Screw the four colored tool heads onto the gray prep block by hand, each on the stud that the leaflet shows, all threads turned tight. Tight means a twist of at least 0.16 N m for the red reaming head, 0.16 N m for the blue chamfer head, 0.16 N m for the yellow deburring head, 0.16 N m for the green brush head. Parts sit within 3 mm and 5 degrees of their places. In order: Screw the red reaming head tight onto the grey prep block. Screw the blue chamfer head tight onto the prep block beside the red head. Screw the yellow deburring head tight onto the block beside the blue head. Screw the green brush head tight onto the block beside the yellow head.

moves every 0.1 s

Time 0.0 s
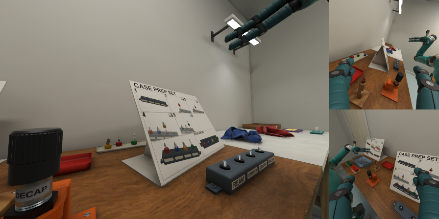C496 R535451294408534521523504597126t500425646i512574647m488574647e618500293 L420478270569507572571475435126t500575645i512426647m488426647e380513164 E475497

hold
R500497499 L500497500e501502503
R501490498501500500500e494492506 L500489499501500500500e504504508
R501481498e490485509 L500480499e506500512
R501474498501500501500e491478507 L500473499501500501500e506492513
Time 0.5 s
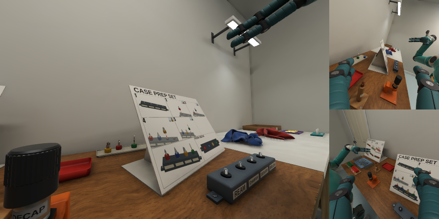C496 R537451296408533520522503598126t500425646i512574647m488574647e618502299 L422477271568506573572476435126t500575645i512426647m488426647e385520168 E475497

R501470498e494473504 L501469499e504486512
R501474498501500500500e495477501 L501473499e505485508
R500478499e495481498 L500478499500500500500e507484504
R500479499e495482496 L500479499e508484503
R500479500e496481495 L500479500e508483504
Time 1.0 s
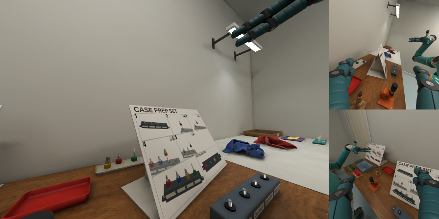C497 R539452286408533521523501597126t500425646i512574647m488574647e616504288 L424478263569506572571477434126t500575645i512426647m488426647e387526166 E475497

R499482501e496485493 L500482501e508484503
R498489503499500500500e496491490 L499490502499500500500e510486501
R498497505498500499500e496498491 L498500503498499499500e510493500
R498502505 L498505503
R499503503 L499505502498500500500
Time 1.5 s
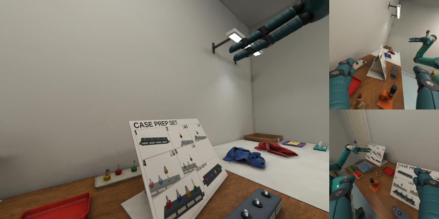C497 R539462295409534522524504597126t500425646i512574647m488574647e615513290 L423489272570506571570474434126t500575645i512426647m488426647e391534175 E475497

hold
hold
R501498498500500500500 E500516
R500499499
hold
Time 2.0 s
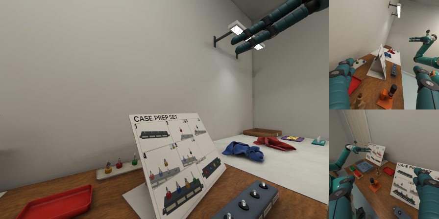C500 R539461294409534522524504597126t500425646i512574647m488574647e615512290 L424487272570507571570474433126t500575645i512426647m488426647e391533175 E475499

hold
hold
hold
L500493499501498515500t500498500i500502500m500502500
L501488499502496530500t500490500i500510500m500510500
L501487500502496535500t500488500i500512500m500512500
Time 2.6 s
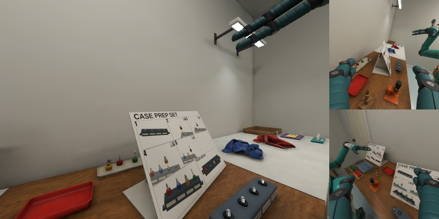C500 R538461288408534521523504597126t500425646i512574647m488574647e614512286 L423485265564520574576491436125t500572646i512430647m488430647e386525168 E475500

L501490500500497535500t500489500i500511500m500511500
L501491500499498535500t500492500i500511500m500511500
L501491500498498534500t500494500i500511500m500511500
L500492500496498532500t500495500i500511500m500511500
L499492500495499532500t500494500i500511500m500511500
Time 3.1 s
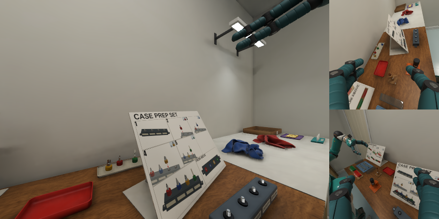C500 R538461288408534521523504597126t500425646i512574647m488574647e614512286 L422481265536556574569538438092t500557646i512448647m488448647e375495170 E475500

L497492500495499531500t500493500i500511500m500511500
L495493500494498530500t500492500i500511500m500511500
L490493500493496529500t500492500i500512500m500512500
L485492500494494526500t500491500i500512500m500512500
L474492499494490517500t500491500i500506500m500506500
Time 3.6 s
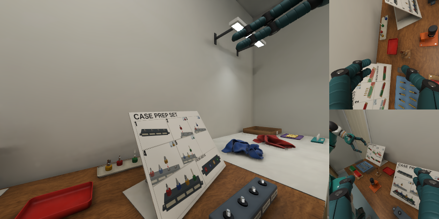C500 R538461289408534521523504597126t500425646i512574647m488574647e614512286 L417478265495574567544562435064t500546646i512465647m488465647e374470178 E475500

L464493498494487509500t500491500i500505500m500505500
L465494497494487510500t500489500i500504500m500504500
L474496497493489513500t500499499i500502499m500502499
L487497498495493510500t500492498i500509498m500509498e502491511
Lt500496500i500501500m500501500
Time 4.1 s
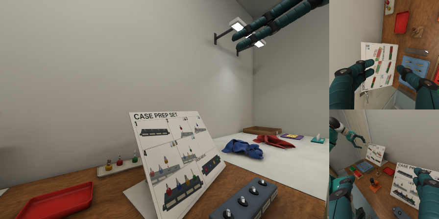C500 R538461289408534521523504597126t500425646i512574647m488574647e614512286 L402476263468577555545563437047t500536645i512472646m488472646e375465183 E475500

Lt500495500
Lt500496500i500501500m500501500
Lt500498500i500499500m500499500
Li500499500m500499500 B500500495
B500499487
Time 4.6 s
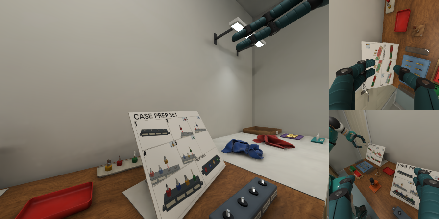C500 R538461288408534521524504597126t500425646i512574647m488574647e614512285 L402476264467577555544564437040t500530645i512472646m488472646e375464183 E475500

B500499477
B501499468
B501498459
B501498451
B500498444
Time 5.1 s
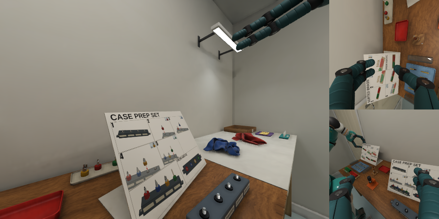C500 R541459293409534523526504596126t500425646i512574647m488574647e617510287 L404473271469577555543563436041t500530645i512472646m488472646e376462192 E475500

L500499500 B500497437
B501497431
B501497426
B501497423
B501496421
